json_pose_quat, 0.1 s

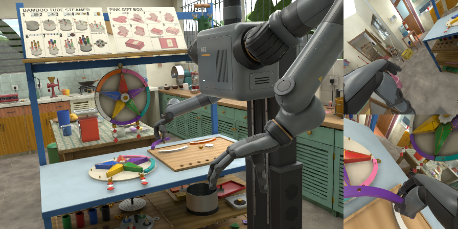R 81 -713 922, -1 1 -100, 40 -92 -1, 15, tips 17 30 123, 25 61 125, 6 62 124, -13 42 56. L 300 368 1083, 18 -10 -98, -86 47 -20, 96, tips 17 13 122, 29 -106 123, 6 -107 125, -18 -107 121. Base. Camera 698 952 1381, -38 -91 -18, -92 40 -7
{"right": {"position": [0.081, -0.713, 0.922], "rotation": [0.005, -0.979, -0.202, 0.005], "gripper": 0.015, "thumb": [0.017, 0.030, 0.123], "index": [0.025, 0.061, 0.125], "middle": [0.006, 0.062, 0.124], "ring": [-0.013, 0.042, 0.056]}, "left": {"position": [0.300, 0.368, 1.083], "rotation": [0.051, -0.507, 0.856, -0.087], "gripper": 0.096, "thumb": [0.017, 0.013, 0.122], "index": [0.029, -0.106, 0.123], "middle": [0.006, -0.107, 0.125], "ring": [-0.018, -0.107, 0.121]}, "base": [0.000, 0.000, 0.000]}

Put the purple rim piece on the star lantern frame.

{"right": {"position": [0.103, -0.696, 0.922], "rotation": [0.006, -0.959, -0.283, 0.004], "gripper": 0.000, "thumb": [0.019, 0.049, 0.117], "index": [0.024, 0.051, 0.122], "middle": [0.006, 0.053, 0.121]}}
